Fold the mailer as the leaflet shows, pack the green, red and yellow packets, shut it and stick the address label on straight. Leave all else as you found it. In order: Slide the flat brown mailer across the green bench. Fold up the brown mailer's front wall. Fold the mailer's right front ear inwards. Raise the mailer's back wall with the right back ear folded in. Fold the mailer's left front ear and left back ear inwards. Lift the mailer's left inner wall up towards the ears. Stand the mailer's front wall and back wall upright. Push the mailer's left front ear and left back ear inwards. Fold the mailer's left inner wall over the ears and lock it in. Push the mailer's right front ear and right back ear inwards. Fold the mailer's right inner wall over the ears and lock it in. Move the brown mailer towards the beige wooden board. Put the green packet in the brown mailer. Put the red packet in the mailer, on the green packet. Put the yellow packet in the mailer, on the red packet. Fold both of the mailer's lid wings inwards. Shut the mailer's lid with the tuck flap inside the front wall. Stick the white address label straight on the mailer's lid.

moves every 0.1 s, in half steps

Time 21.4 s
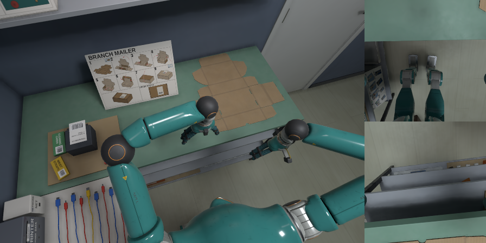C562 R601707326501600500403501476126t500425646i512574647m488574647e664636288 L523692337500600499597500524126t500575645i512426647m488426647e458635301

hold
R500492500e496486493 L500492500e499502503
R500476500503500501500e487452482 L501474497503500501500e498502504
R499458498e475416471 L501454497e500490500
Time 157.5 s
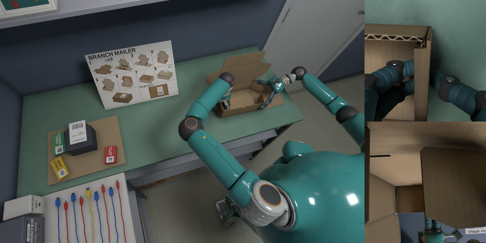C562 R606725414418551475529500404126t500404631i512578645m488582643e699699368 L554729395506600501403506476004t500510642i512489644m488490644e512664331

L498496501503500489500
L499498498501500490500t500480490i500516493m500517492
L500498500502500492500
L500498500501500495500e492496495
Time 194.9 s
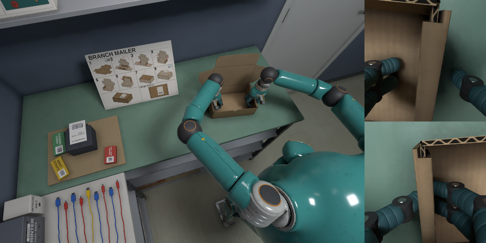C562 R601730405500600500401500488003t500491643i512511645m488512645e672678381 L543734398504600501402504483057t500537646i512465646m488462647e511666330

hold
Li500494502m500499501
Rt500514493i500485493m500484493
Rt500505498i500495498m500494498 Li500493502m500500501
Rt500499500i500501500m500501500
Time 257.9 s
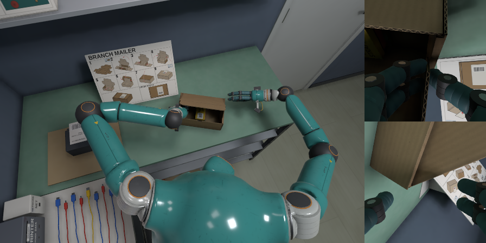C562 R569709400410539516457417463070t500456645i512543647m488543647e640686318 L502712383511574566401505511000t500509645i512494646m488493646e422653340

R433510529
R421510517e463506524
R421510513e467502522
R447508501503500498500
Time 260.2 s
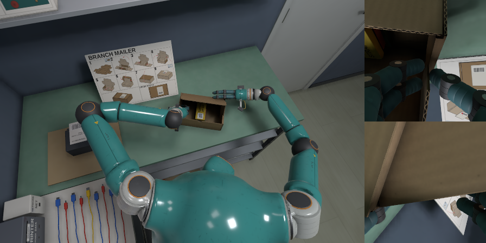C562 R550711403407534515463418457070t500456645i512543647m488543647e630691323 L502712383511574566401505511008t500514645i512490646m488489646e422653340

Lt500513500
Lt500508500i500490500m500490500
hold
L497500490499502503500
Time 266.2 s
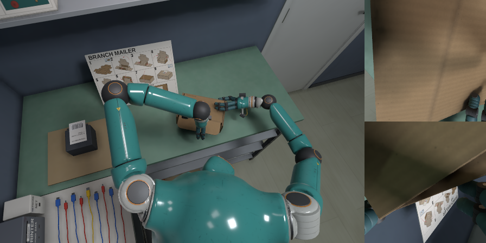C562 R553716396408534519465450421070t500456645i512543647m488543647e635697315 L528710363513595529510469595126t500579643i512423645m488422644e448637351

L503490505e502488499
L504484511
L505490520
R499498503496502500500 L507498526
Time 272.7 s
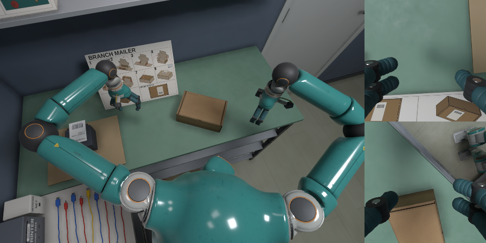C562 R581673356500600500457500410060t500461646i512538647m488538647e643636320 L440694372513599493402512485062t500542646i512463647m488463647e401632308

L377492471476424510500t500482497i500512498m500512498
L380488472477424512500t500498500i500499500m500499500
L384488474478424513500
L386486478477424516500
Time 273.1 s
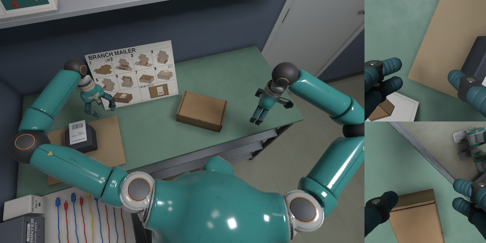C562 R581673356500600500457500410060t500461646i512538647m488538647e643636320 L413692365513598483426498433054t500536645i512465646m488465646e397632301

L388486481475424517500e500498504
L390486484476424519500e506498517
L393486490477426521500m500499500
L395492493477426523500
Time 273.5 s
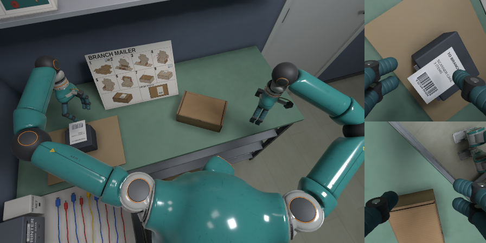C562 R581673356500600500457500410060t500461646i512538647m488538647e643636320 L390689361513595473476477406060t500539646i512462647m488463647e399632304

L416518492478428525500
L445554494479430527500
L472554496485450521500
L490526499493478511500
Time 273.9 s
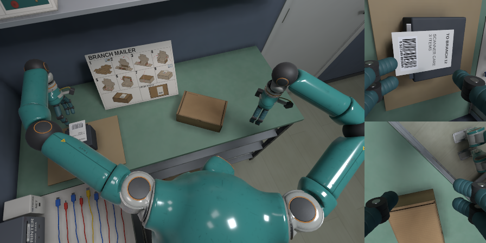C562 R581673356500600500457500410060t500461646i512538647m488538647e643636320 L376696359512593465526462411060t500539646i512462647m488462646e401637313

hold
hold
L503542501
L504582502
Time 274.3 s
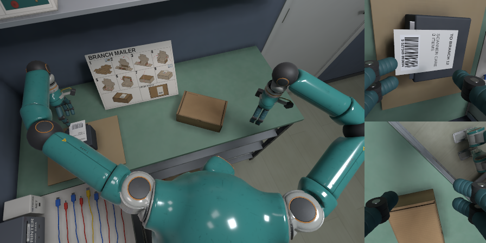C562 R581673356500600500457500410060t500461646i512538647m488538647e643636320 L376700359511593464529463412060t500539646i512462647m488462646e401639313

L504594502
L502582496e499522505
L507548477e490496480
L513514459
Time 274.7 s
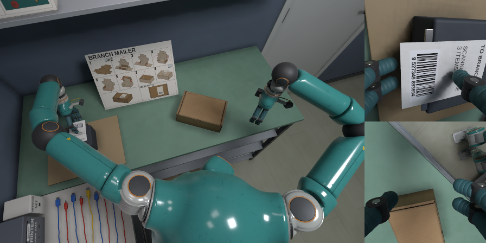C562 R581673356500600500457500410060t500461646i512538647m488538647e643636320 L377717358511592464529462412060t500539646i512462647m488462646e400643313

L510486466
L503474486
L502480499
L501492502
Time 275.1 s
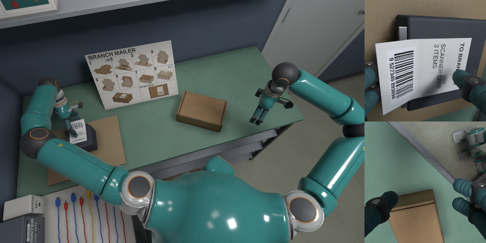C562 R581673356500600500457500410060t500461646i512538647m488538647e643636320 L379713353511593464529463412060t500539646i512462647m488462646e398639307

hold
hold
L498494501t500496500i500504500m500504500
L499486503t500495500i500505500m500505500
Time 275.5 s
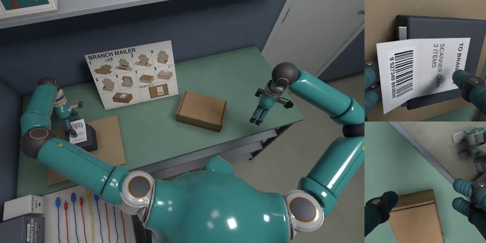C562 R581673356500600500457500410060t500461646i512538647m488538647e643636320 L379712353511593464529463412059t500538646i512463647m488463647e398639307

L500482504t500495500i500505500m500505500
L499484505t500495500i500505500m500505500
L498490504t500495500i500505500m500505500
L499496503t500495500i500505500m500505500
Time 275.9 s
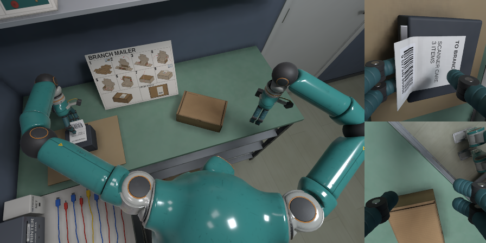C562 R581673356500600500457500410060t500461646i512538647m488538647e643636320 L378709354511593464529463412046t500532646i512469647m488469647e398638307

L500500504t500495500i500505500m500505500
L499500505t500495500i500505500m500505500
L498500504t500495500i500505500m500505500
L498500504t500495500i500505500m500505500
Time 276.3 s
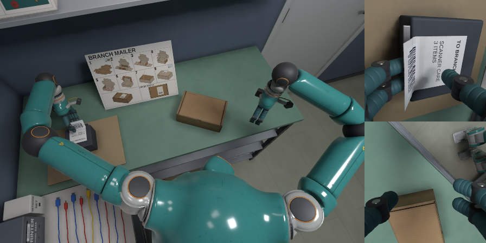C562 R581673356500600500457500410060t500461646i512538647m488538647e643636320 L378709355511593464529462412034t500526646i512475647m488475647e399639308

Lt500495500i500505500m500505500
Lt500495500i500505500m500505500
Lt500495500i500505500m500505500
Lt500495500i500505500m500505500
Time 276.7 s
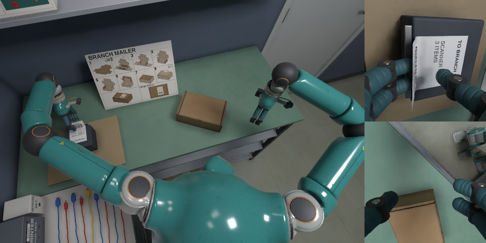C562 R581673356500600500457500410060t500461646i512538647m488538647e643636320 L378709355511593464529462412022t500520646i512480647m488480647e399639309

Lt500495500i500505500m500505500
Lt500495500i500505500m500505500
Lt500495500i500505500m500505500
Lt500495500i500505500m500505500
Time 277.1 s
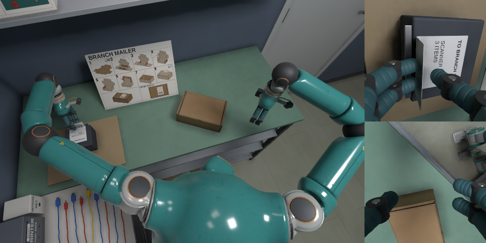C562 R581673356500600500457500410060t500461646i512538647m488538647e643636320 L378709355511593464529462412011t500514646i512486647m488486647e399639309

Lt500495500i500505500m500505500
Lt500495500i500505500m500505500
Lt500495500i500506500m500505500
Lt500496500i500506500m500506500
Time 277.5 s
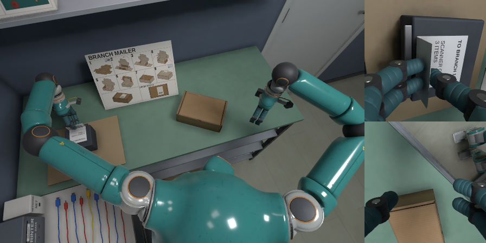C562 R581673356500600500457500410060t500461646i512538647m488538647e643636320 L378709356511593464529462412001t500509646i512491647m488491647e399639309

Lt500497498i500502498m500503498
Lt500493496i500505497m500505497
Lt500489494i500508496m500508496
hold
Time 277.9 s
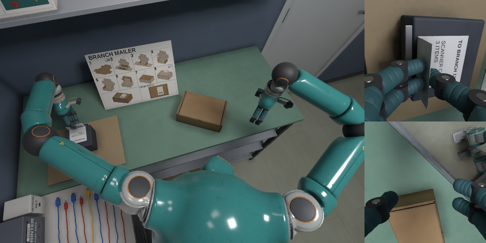C562 R581673356500600500457500410060t500461646i512538647m488538647e643636320 L378709356511593464529463412000t500507645i512492647m488492646e399639309

hold
L504486488503500501500
L507472477508500502500
L512454465514500503500
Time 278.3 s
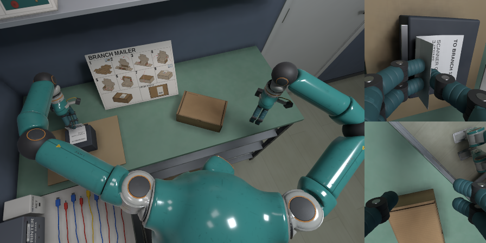C562 R581673356500600500457500410060t500461646i512538647m488538647e643636320 L379706354510594467529465411000t500506645i512493646m488493646e397637304

L515444456516500504500
L516436449518500506500
L516432446518500506500
L518432445519500505500
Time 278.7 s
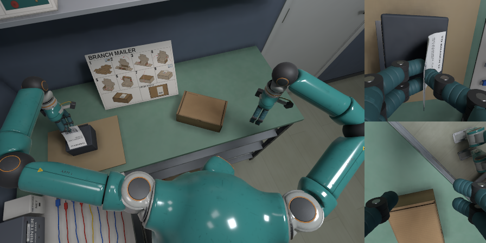C562 R581673356500600500457500410060t500461646i512538647m488538647e643636320 L382693344506598480530479407000t500506645i512493646m488493646e394631282

L522438452518504503500
L551462481513528499500
L584488515510556494500
L599502532506568491500
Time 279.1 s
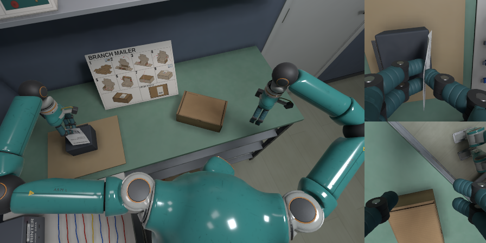C562 R581673356500600500457500410060t500461646i512538647m488538647e643636320 L393685339503600491510490401000t500506645i512493646m488493646e394630270

L600502533508570493500
L601500532510570494500
L600500531510570494500
L600502531509570495500
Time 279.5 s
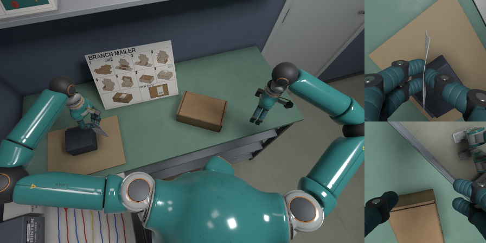C562 R581673356500600500457500410060t500461646i512538647m488538647e643636320 L415685346504600495458497409000t500506645i512493646m488493646e394629277

L600502531509570495500
L600500531510570497500
L601500532511570498500
L600500531511570498500
